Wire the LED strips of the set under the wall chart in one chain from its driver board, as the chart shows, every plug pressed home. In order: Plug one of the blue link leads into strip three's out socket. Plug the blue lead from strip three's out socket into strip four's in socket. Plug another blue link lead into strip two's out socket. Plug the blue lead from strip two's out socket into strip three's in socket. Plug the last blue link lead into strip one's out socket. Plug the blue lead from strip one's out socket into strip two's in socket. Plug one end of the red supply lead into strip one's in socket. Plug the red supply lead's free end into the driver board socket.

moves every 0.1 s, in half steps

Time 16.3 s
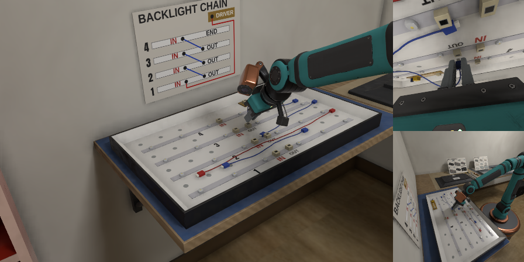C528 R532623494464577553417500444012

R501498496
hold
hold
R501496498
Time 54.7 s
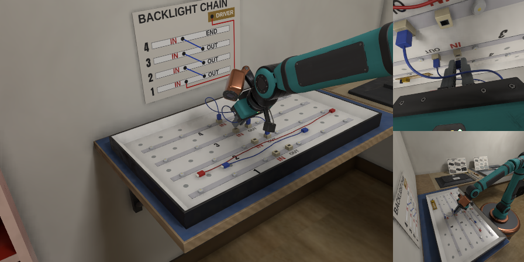C528 R521623487464577553417500444012

hold
R501496498500500500500
hold
hold
R501500498
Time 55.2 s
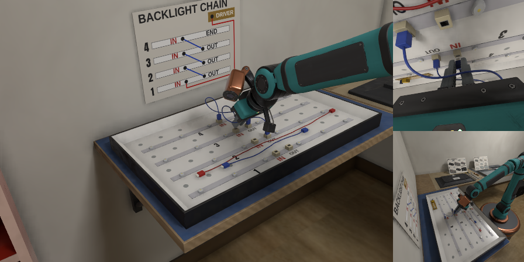C528 R521623487464577553417500444012

R501504498499502502500
R501508498
R501510498
R501510498
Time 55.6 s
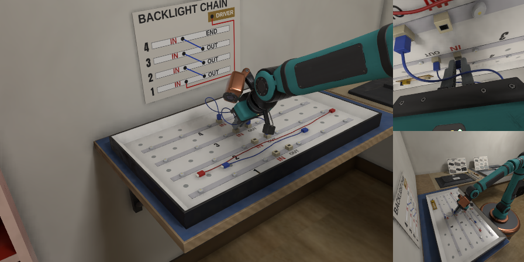C528 R521625487464576553417499444012

R501512498
R501514498
R501516498
R501514498
